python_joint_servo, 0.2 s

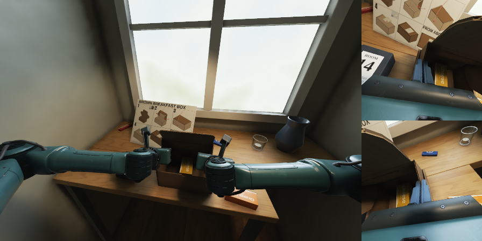R joints 83 24 -96 121 -156 96 101, 494 -46 1076, 84 -3 -54, -6 -100 -4, 2. L joints 79 49 -90 132 -159 85 92, 494 161 1080, 84 3 -54, 6 -100 5, 2. Torso joints 473. Base. Camera 119 15 1430, 87 15 -46, 17 -99 0
right.servo_j([1.455, 0.427, -1.669, 2.116, -2.724, 1.667, 1.765])
right.gripper.move(0.002)
left.servo_j([1.371, 0.861, -1.578, 2.305, -2.777, 1.478, 1.601])
left.gripper.move(0.002)
torso.move(0.473)
base.move(0.000, 0.000, 0.000)

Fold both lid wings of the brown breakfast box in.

right.servo_j([1.455, 0.429, -1.663, 2.116, -2.715, 1.666, 1.763])
right.gripper.move(0.000)
left.servo_j([1.369, 0.860, -1.580, 2.308, -2.780, 1.481, 1.604])
left.gripper.move(0.020)
